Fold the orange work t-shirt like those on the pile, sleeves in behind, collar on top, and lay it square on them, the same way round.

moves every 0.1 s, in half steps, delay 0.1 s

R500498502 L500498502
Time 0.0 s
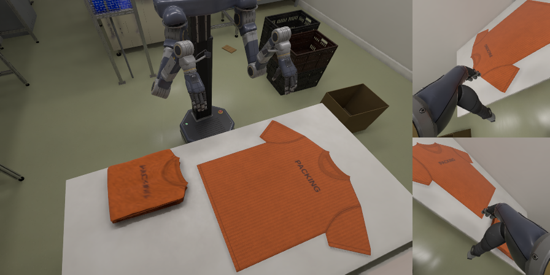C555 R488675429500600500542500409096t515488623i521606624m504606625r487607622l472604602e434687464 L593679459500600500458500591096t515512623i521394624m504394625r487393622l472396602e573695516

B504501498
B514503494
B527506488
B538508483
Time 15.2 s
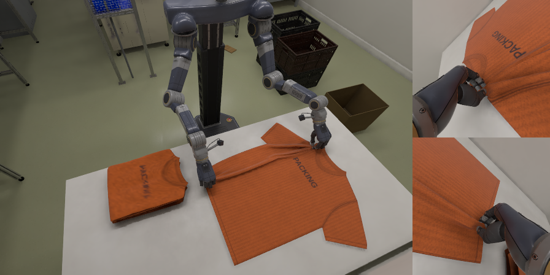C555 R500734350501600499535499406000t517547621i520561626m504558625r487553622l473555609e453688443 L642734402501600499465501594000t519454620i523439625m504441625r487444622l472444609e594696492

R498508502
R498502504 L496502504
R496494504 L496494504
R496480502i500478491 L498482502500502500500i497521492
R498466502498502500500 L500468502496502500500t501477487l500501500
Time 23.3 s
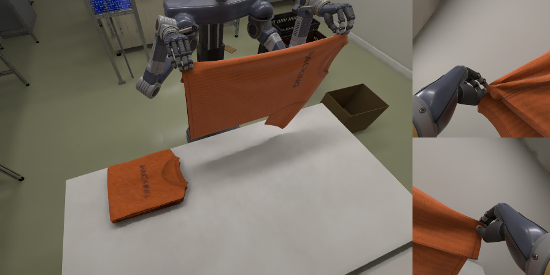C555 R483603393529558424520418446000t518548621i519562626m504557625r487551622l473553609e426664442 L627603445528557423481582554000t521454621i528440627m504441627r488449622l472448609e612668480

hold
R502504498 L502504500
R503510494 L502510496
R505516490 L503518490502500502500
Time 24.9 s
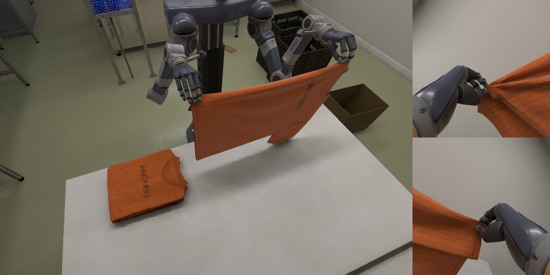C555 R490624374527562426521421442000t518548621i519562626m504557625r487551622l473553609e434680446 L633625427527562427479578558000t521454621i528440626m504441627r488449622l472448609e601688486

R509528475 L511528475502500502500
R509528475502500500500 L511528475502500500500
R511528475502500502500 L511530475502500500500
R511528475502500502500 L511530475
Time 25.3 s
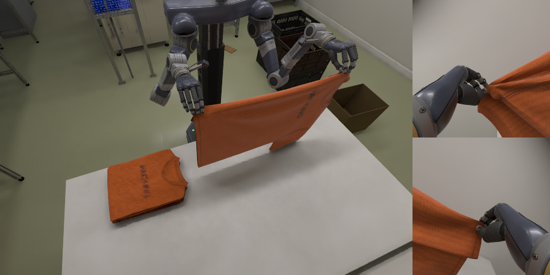C555 R492630369527563427522422441000t518548621i519562626m504557625r487551622l473553609e436683447 L635630422526564428478577560000t521454621i528440626m504441627r488449622l472448609e599691488

R511528475504500500500 L511528475502500500500
R509528473 L511528473
R511528473502500500500 L509528473502500502500
R511528475 L509528475504500502500
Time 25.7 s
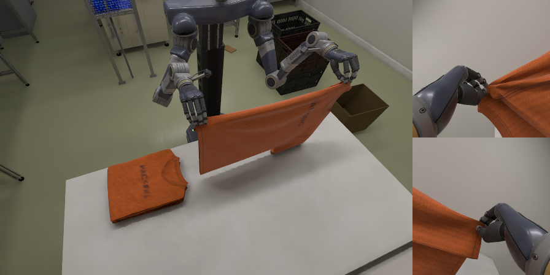C555 R495638361527565429522424439000t518548621i519562626m504557625r487551622l473553609e439686447 L638638414526565429477576561000t521454621i528440626m504441627r488450622l472448609e596694490

R509526475502502502500 L511528475
R509526473 L511528473502500500500
R511526471502500500500 L511526471502500500500
R511524471502500500500e505494494 L511524471502500500500
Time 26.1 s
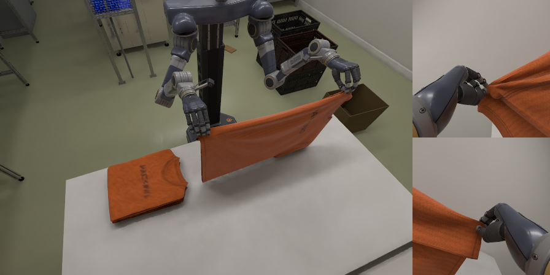C555 R497644355526567430523426437000t518548621i519562626m504557625r487551622l473553609e442687447 L640645408525567431477574563000t521454621i528440626m504441627r488450622l472448609e595695490

R511522471502500500500 L511522471
R511522471502500500500 L511522471502498500500
R513524469502500500500 L513524471
R511522469502500500500 L513522471502500502500
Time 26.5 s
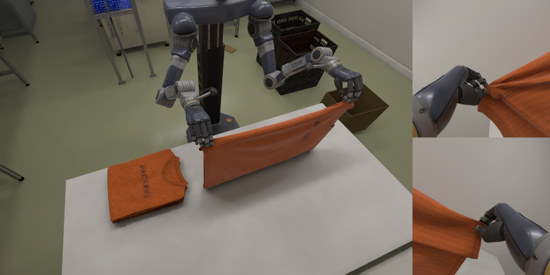C555 R500650347525568432523427436000t518548621i519562626m504557625r487551622l473553609e443686445 L643651400525569432476573565000t521454621i528440626m504441627r488450622l472448609e594694490

R511522471502500502500 L511522471
R511522471502500502500 L511522471502500500500
R511522471502500500500 L511524471502500500500
R511524471502500500500 L511526471502500500500
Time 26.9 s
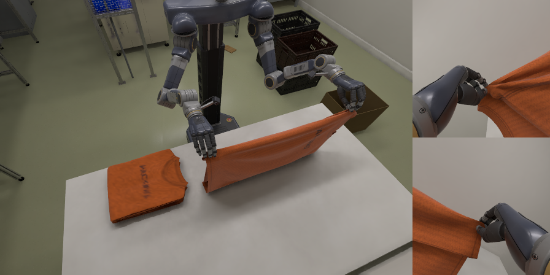C555 R502655341525570433524429434000t518548621i519562626m504557625r487551622l473553609e445685444 L645655394524570433476571566000t521454621i528440626m504441627r488450622l472448609e595693489

R511526473 L511528473502500500500
R511528475502500500500 L511528473
R509528475 L509528475502500500500
R511528475502502500500 L509528475
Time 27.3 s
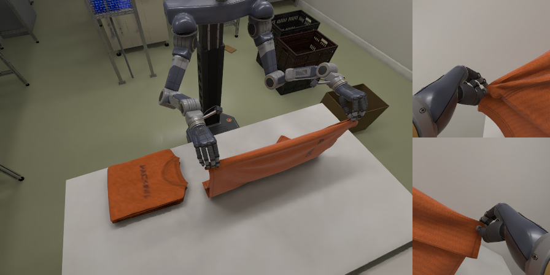C555 R505662333525571434524430433000t518548621i519562626m504557625r487551622l473553609e449684441 L648663387524572435475570568000t521454621i528440626m504441627r488450622l472448609e595692487

R509528475 L511526475502498500500
R509524477500500502500 L511524477
R508520481502500502500 L508520481500500502500
R506514487 L506516487
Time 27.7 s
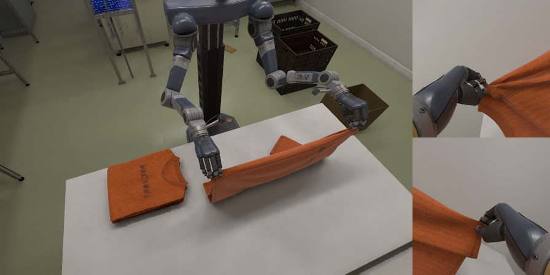C555 R507669328523573435525431432000t518548621i519562626m504557625r487551622l473553609e451683439 L650669381523573436475569568000t521454621i528440626m504441627r488450622l472448609e596691486

R503508492 L505510494500500500500
R500504498 L502504498
hold
hold
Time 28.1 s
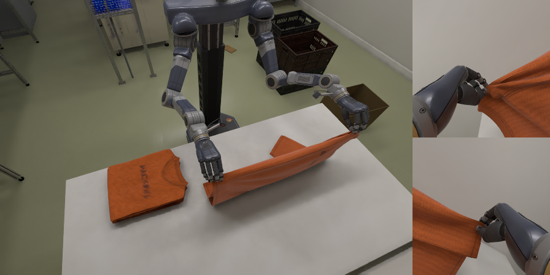C555 R508670326523573436525431432000t518548621i519562626m504557625r487551622l473553609e452683439 L651671379523573436475568568000t521454621i528440626m504441627r488450622l472448609e596690486

hold
hold
hold
hold
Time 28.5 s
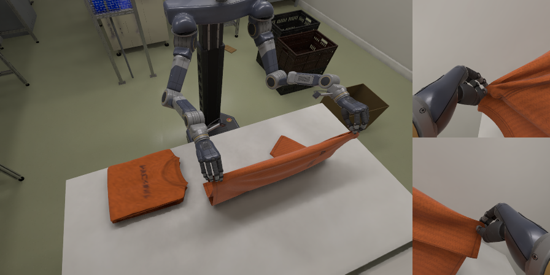C555 R507670326523573436525431432000t518548621i519562626m504557625r487551622l473553609e452683439 L651671379523573436475568568000t521454621i528440626m504441627r488450622l472448609e596690486

hold
hold
R500502504 L497502506
R497508508 L497508510
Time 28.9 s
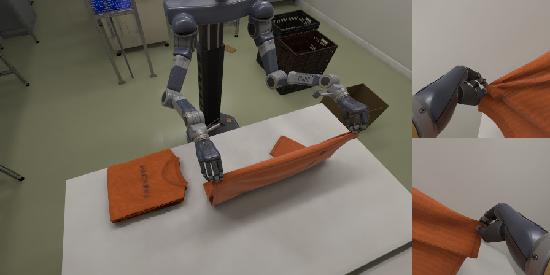C555 R507670326523573436525431432000t518548621i519562626m504557625r487551622l473553609e452683439 L651671379523573436475568568000t521454621i528440626m504441627r488450622l472448609e596690486

R494514513 L496514514502500500500
R494518517502500500500 L494518515
R494524519 L494524517
R494528519 L494528519502500500500
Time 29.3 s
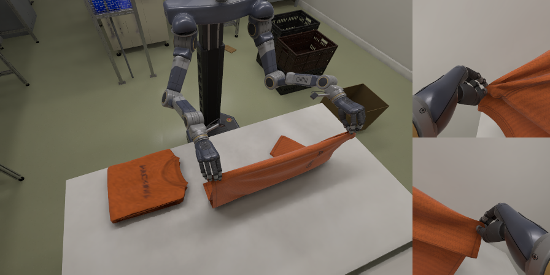C555 R506675329523573436525432431000t518548621i519562626m504557625r487551622l473553609e451686442 L650676382523574436475568569000t521454621i528440626m504441627r488450622l472448609e594694489

R494528521 L494526521
R494528521502498500500e488514517 L492528521
R494528521e488514517 L492528521
R491528523502500500500e494518519 L492528521502500500500
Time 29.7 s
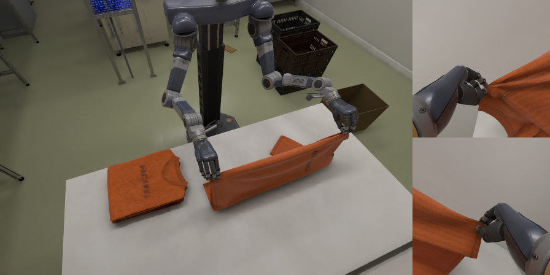C555 R505682334524574437525433431000t518548621i519562626m504557625r487551622l473553609e449691447 L648682387523574437475567570000t521454621i528440626m504441627r488450622l472448609e592698493

R491528523 L491528523
R493528523504500502500 L491528525504500502500
R493526525 L491526525
R491526525 L493526523502500500500
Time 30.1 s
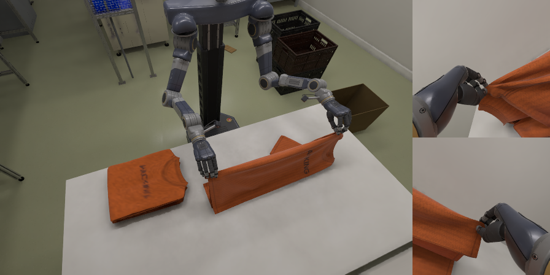C555 R503688339523575438526434429000t518548621i519562626m504556625r487551622l473553609e449695452 L646689392522576439474565571000t521454621i528440626m504441627r488450622l472448609e589702498

R489526525502500500500 L493526523502500500500
R491526523504500500500 L491526525504500500500
R493526523504500500500 L491526525
R491528523504500502500 L491528523502500502500
